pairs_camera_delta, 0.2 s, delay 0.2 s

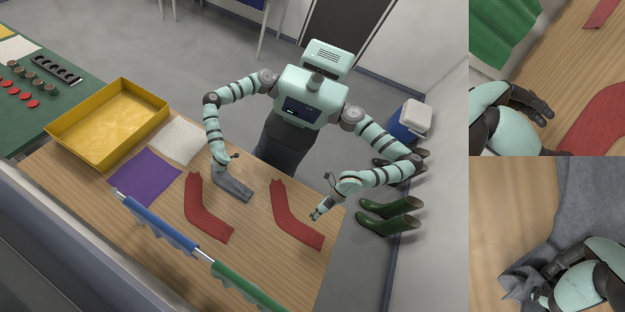R -68 21 1154, -6 -47 88, -8 88 46, 1, tips 14 34 103, 17 48 105, 3 48 105. L 348 240 930, -10 52 85, 67 -60 44, 40, tips 13 -13 104, 18 -66 106, 3 -66 106. Base. Camera 1832, 10 -52 -85

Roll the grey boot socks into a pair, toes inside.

R: position x=+0 y=+1 z=-1 rotation rx=-4.3 ry=-0.1 rz=-0.5 grip=+9 thumb thumb_x=-1 thumb_y=-7 thumb_z=+1 index index_x=+1 index_y=+3 index_z=+0 middle middle_x=+0 middle_y=+3 middle_z=+0 | L: position x=+0 y=+0 z=+0 thumb thumb_x=+0 thumb_y=+1 thumb_z=+0 index index_x=+0 index_y=+1 index_z=+0 middle middle_x=+0 middle_y=+0 middle_z=+0 | base forward=+0 left=+0 turn_left=+0.0
